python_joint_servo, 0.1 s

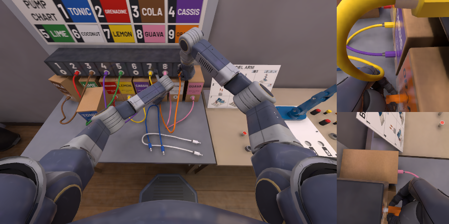R joints 12 79 -63 61 54 -96 162, 655 -68 1040, 55 49 -68, -23 -69 -68, 2, tips 11 36 122, 15 61 126, 7 45 63, -10 43 56, -22 42 51. L joints 1 60 -65 52 26 -88 165, 639 58 859, 56 -28 -78, 22 -86 46, 1, tips 6 -37 122, 15 -61 127, 6 -46 63, -10 -44 55, -22 -42 50. Torso joints 599. Base. Head 0 55. Camera 99 -1 1450, 58 0 -82, 0 -100 0
right.servo_j([0.207, 1.384, -1.092, 1.061, 0.935, -1.673, 2.833])
right.gripper.move(0.002)
right.move_thumb(0.011, 0.036, 0.122)
right.move_index(0.015, 0.061, 0.126)
right.move_middle(0.007, 0.045, 0.063)
right.move_ring(-0.010, 0.043, 0.056)
right.move_little(-0.022, 0.042, 0.051)
left.servo_j([0.018, 1.040, -1.132, 0.907, 0.448, -1.533, 2.883])
left.gripper.move(0.001)
left.move_thumb(0.006, -0.037, 0.122)
left.move_index(0.015, -0.061, 0.127)
left.move_middle(0.006, -0.046, 0.063)
left.move_ring(-0.010, -0.044, 0.055)
left.move_little(-0.022, -0.042, 0.050)
torso.move(0.599)
base.move(0.000, 0.000, 0.000)
head.move(0.000, 0.960)

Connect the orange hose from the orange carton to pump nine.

right.servo_j([0.220, 1.378, -1.106, 1.093, 0.927, -1.653, 2.844])
right.gripper.move(0.001)
right.move_thumb(0.011, 0.035, 0.122)
right.move_index(0.015, 0.061, 0.127)
right.move_ring(-0.010, 0.042, 0.056)
right.move_little(-0.021, 0.042, 0.050)
left.servo_j([0.005, 1.051, -1.127, 0.873, 0.447, -1.503, 2.874])
left.gripper.move(0.000)
left.move_thumb(0.018, -0.064, 0.111)
left.move_index(0.023, -0.023, 0.108)
left.move_ring(-0.011, -0.044, 0.055)
head.move(0.001, 0.958)
